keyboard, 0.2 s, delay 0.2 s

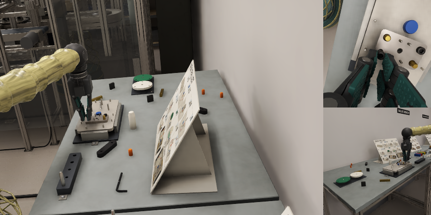R -336 582 1255, 0 100 1, 100 0 8, 12. Base. Camera 672, -3 42 91, 100 8 0

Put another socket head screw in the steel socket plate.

> f7 w1 x12
